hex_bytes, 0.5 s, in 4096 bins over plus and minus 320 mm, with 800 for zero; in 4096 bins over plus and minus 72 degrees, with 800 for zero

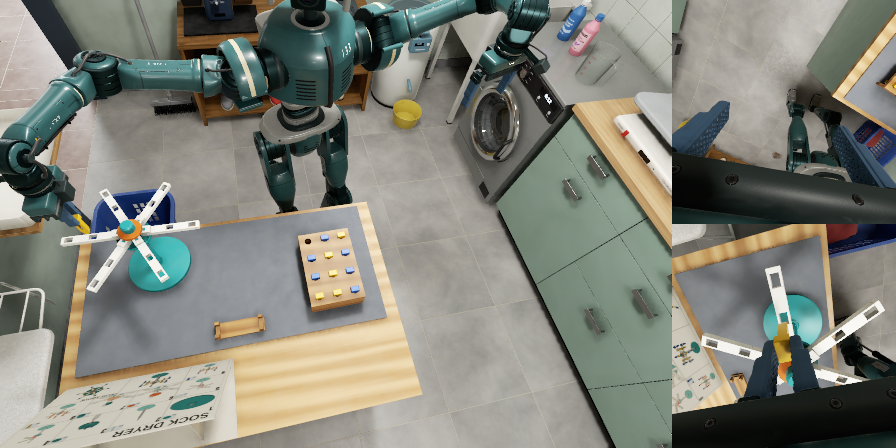R -551 753 412, 1 100 -3, -21 3 98, 15. L 425 608 735, 0 100 0, -87 0 -49, 110. Base. Camera 1070, 6 87 49, 100 -7 0

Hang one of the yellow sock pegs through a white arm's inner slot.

80F8048367EA803819FFF800800800800800800000800800800
